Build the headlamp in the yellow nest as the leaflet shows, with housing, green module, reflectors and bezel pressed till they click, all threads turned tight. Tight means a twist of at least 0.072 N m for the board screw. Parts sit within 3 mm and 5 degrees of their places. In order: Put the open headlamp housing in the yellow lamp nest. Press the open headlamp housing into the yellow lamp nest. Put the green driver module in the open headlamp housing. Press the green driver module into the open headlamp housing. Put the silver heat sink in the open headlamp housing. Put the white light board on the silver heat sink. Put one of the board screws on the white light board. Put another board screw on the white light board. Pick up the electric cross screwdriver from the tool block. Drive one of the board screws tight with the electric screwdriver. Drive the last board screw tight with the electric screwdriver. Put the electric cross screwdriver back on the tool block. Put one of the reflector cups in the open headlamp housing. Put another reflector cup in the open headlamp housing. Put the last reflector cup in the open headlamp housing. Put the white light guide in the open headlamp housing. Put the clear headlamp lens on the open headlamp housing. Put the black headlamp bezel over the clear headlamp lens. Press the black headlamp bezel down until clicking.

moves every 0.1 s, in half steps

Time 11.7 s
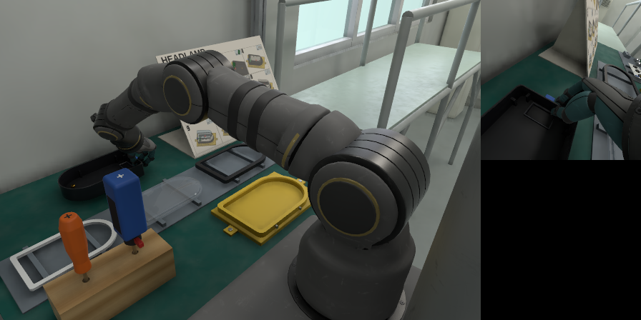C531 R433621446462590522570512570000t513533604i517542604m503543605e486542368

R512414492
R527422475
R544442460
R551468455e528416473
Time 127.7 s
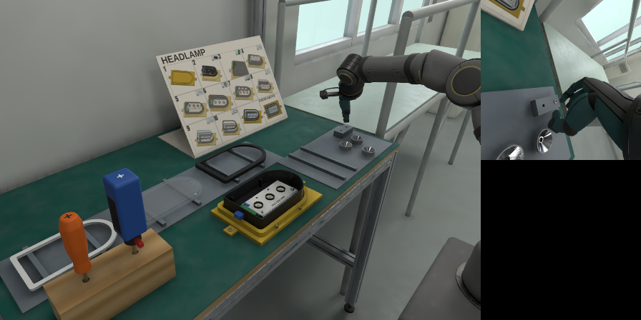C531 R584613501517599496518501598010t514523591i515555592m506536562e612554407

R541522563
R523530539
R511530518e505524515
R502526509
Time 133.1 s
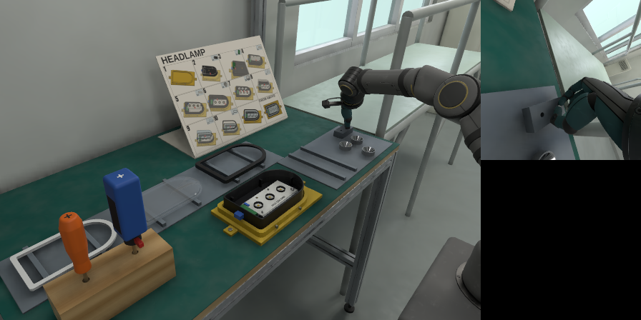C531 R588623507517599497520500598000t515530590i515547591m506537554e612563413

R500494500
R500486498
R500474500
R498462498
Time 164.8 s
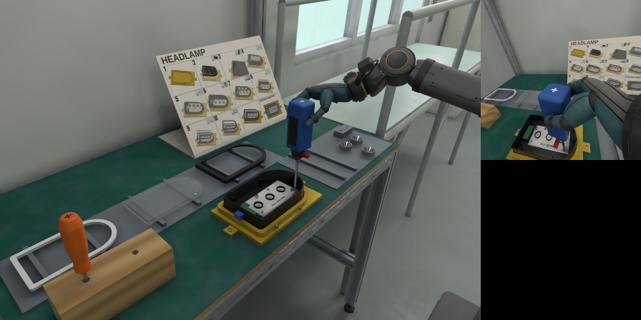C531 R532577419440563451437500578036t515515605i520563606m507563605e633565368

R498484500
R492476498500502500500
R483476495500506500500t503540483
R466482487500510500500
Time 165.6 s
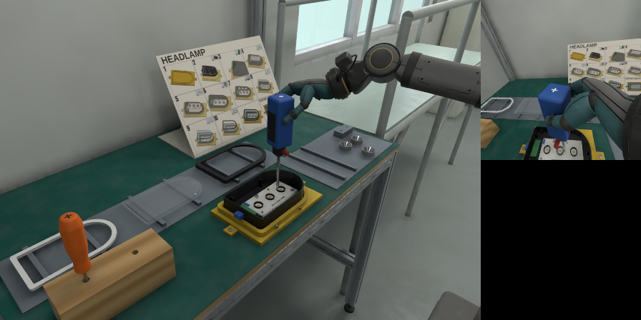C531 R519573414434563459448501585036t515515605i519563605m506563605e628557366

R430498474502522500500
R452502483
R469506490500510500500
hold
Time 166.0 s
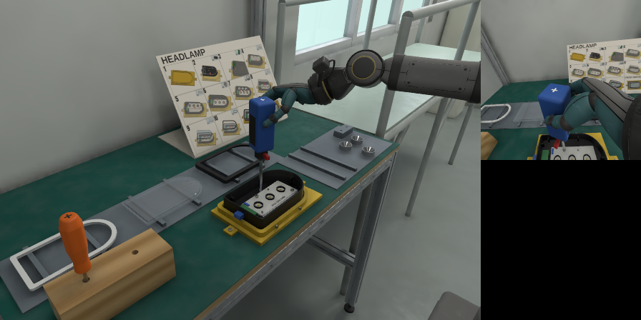C531 R511574412431564465455500589036t515515605i519563605m506563605e622549362

R492504498
Rt502540484
hold
hold
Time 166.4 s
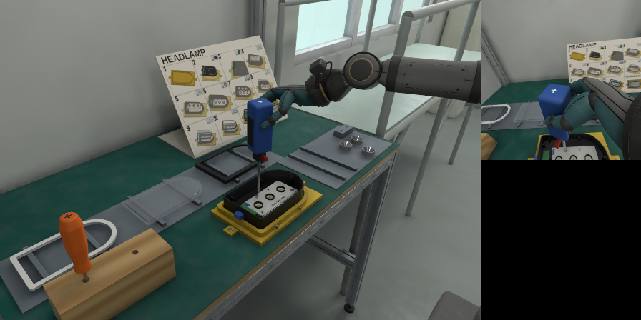C531 R510574412431564466456500590036t514515605i519563605m506563605e621549362

R500498500504500503500
R500500500505500505500t503539485i498481495m499480492
R500500502505500505500
R500500502505500505500
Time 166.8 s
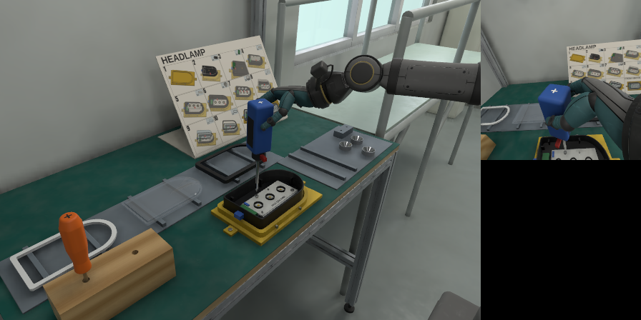C531 R510574412430563467456497590036t513515605i519563605m506563605e622549362

hold
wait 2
Rt504538486i499481495m498480492
hold
hold
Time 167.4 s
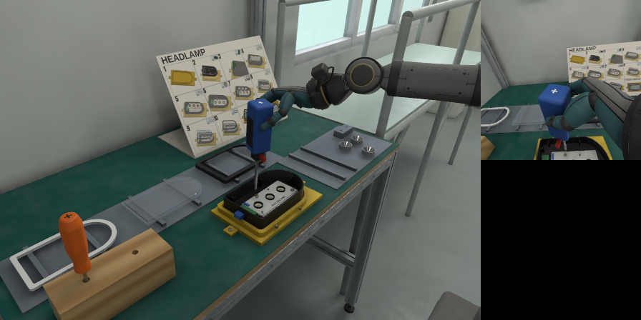C531 R510574412429563468456495590036t513515605i520563605m505563605e622549362

R500500498
R503502496
R503502494
R503504493
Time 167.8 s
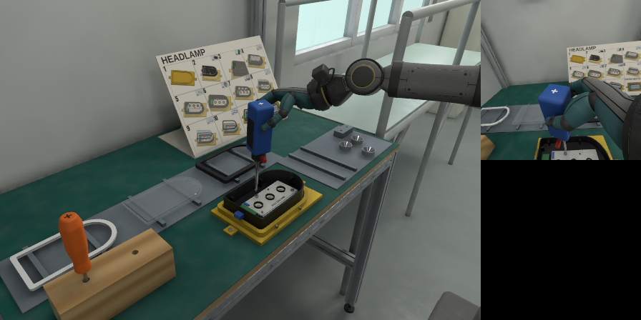C531 R510575411429562468456495590036t513515605i520563605m505563605e623549362

R502504492e508504500
R502506492
R503506496
R503508496
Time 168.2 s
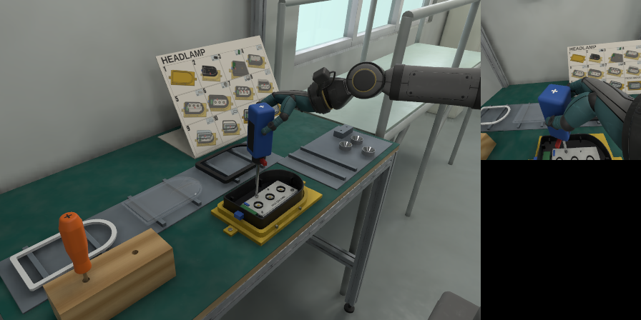C531 R510576410429562468456495590036t513515605i520563605m505563605e624550362

R500508498
R500510500
hold
hold
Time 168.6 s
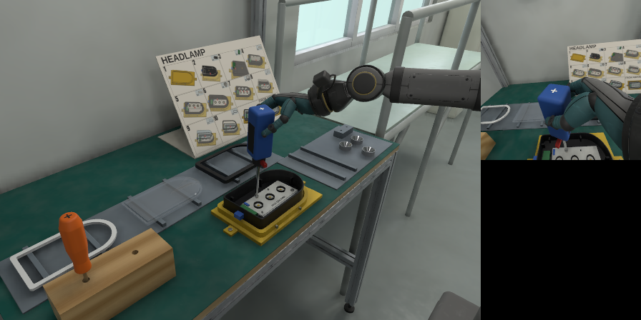C531 R510577410429562468456495590036t514515605i520563605m505563605e624550362

R500498500
hold
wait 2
Rt502538485i498482495
hold
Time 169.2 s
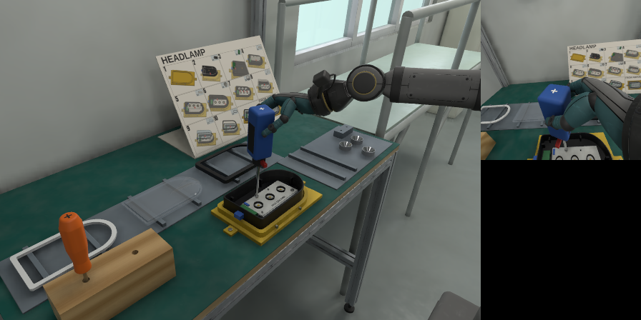C531 R510577410429562468456495590036t513515605i520563605m505563605e624550362

hold
R500502502t503539485i498481495
R500504502t504540484m500479492
hold
R500504500
R500504500
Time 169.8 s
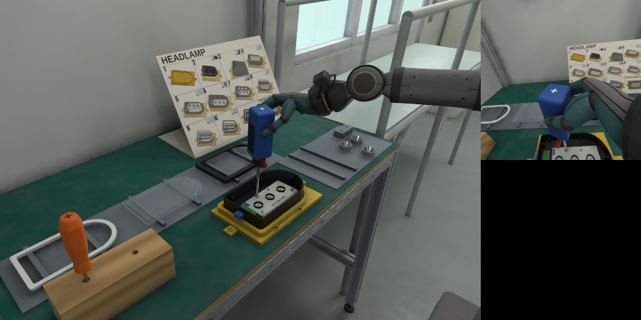C531 R510577410429562468456495590036t513515605i519563605m506563605e624550362

hold
Rt502539485m498480492
R498506502
hold
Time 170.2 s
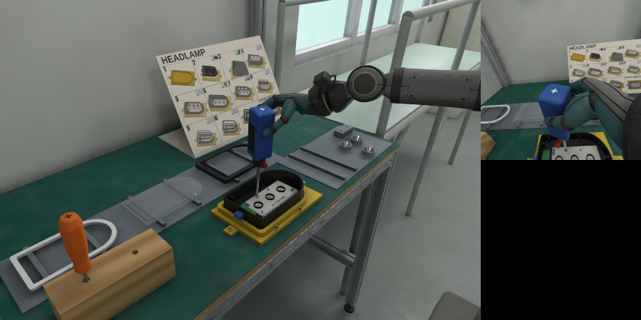C531 R510577410429562468456495590036t513515605i519563605m505563605e624550362

hold
R500504500
hold
hold
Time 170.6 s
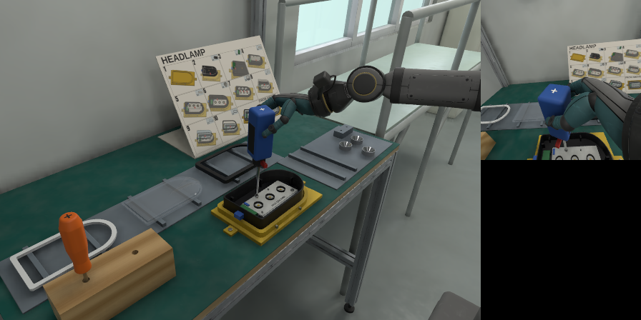C531 R510577410429562468456495590036t513515605i519563605m505563605e624550362

hold
hold
hold
R500506502
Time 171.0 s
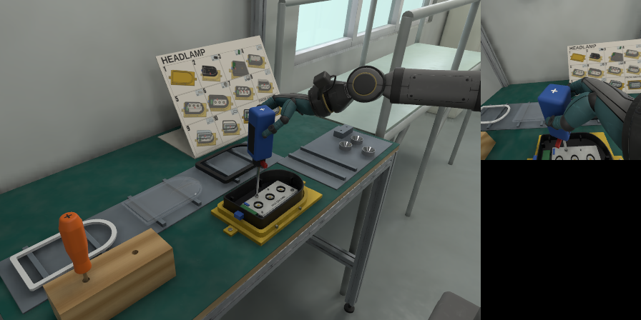C531 R510577410429562468456495590036t513515605i519563605m505563605e624550362

hold
hold
hold
R498504500
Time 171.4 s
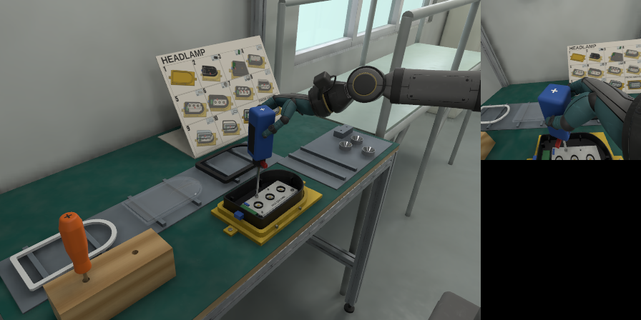C531 R511577410429562468456495590036t513515605i519563605m505563605e624550362

hold
hold
hold
R500506502
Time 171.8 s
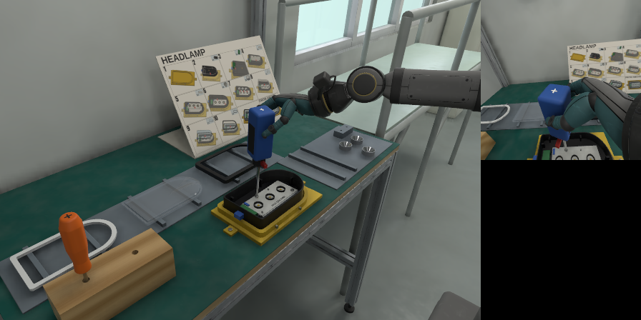C531 R510577410429562468456495590036t513515605i519563605m505563605e624550362

hold
hold
hold
hold
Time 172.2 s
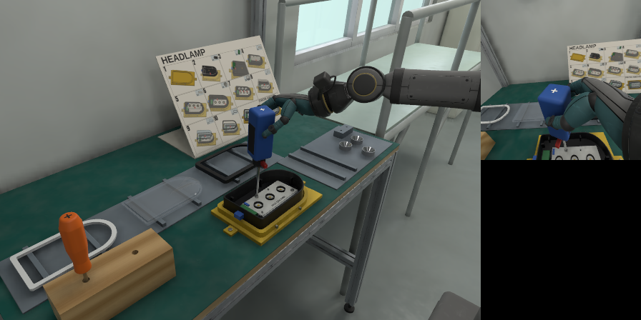C531 R511577410429562468456495590036t513515605i519563605m505563605e624550362

R498504500
hold
R498506500
hold
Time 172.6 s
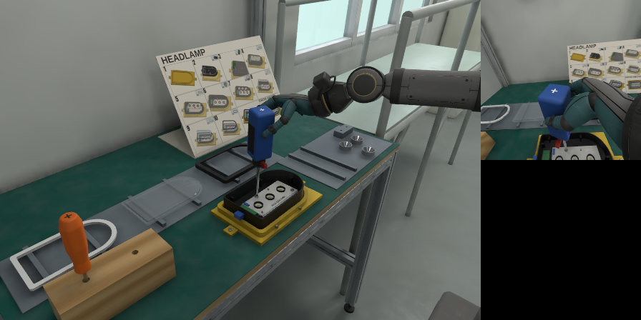C531 R510578410429562468456495590036t513515605i519563605m505563605e624550362

hold
hold
hold
hold
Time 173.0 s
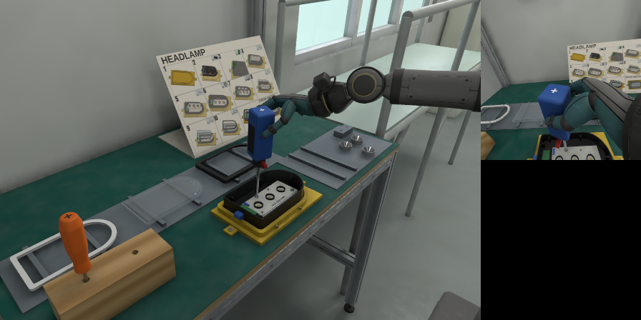C531 R510578410429562468456495590036t513515605i519563605m505563605e624550362

hold
hold
hold
hold
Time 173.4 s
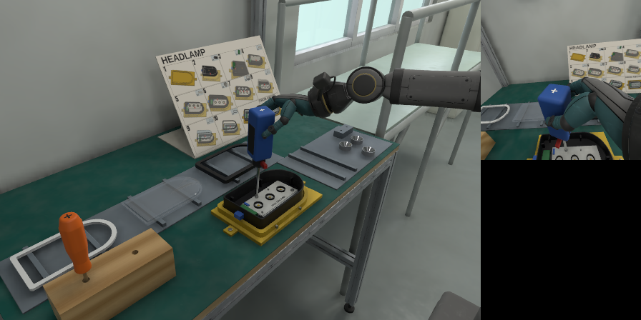C531 R510578410429562468456495590036t513515605i519563605m505563605e624550362

hold
hold
R500506500
hold
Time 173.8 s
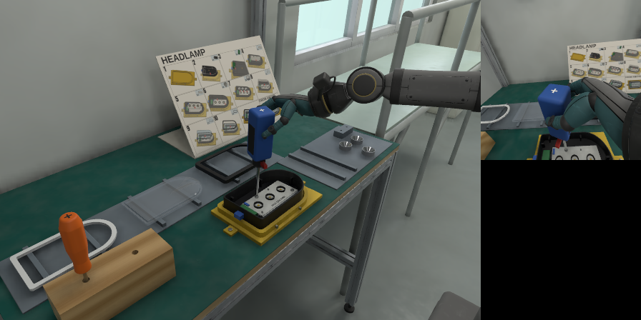C531 R510578410429562468456495590036t513515605i519563605m505563605e624550362

Rt502540484i499481495
hold
hold
Rt501539485
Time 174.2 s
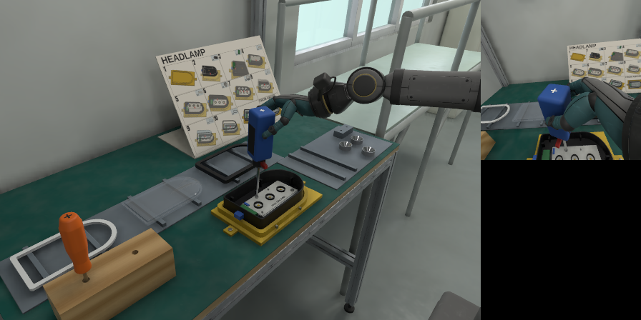C531 R511578410429562468456495590036t513515605i520563605m506563605e624550362

hold
hold
hold
hold
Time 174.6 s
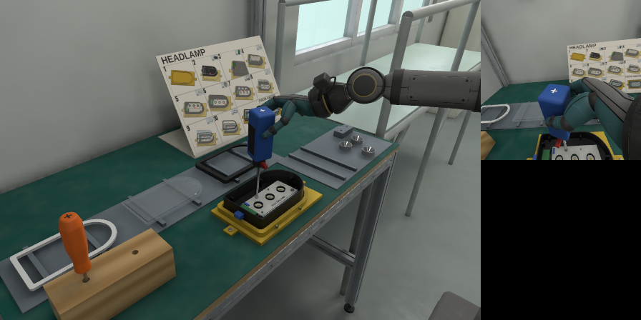C531 R511578410429562468456495590036t513515605i520563605m506563605e624550362

hold
R498506502
hold
Rt502538486i498482495
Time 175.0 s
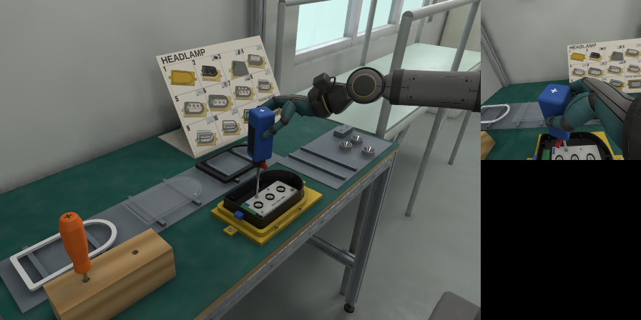C531 R510578410429562468456495590036t513515605i520563605m506563605e624550362

hold
hold
hold
hold
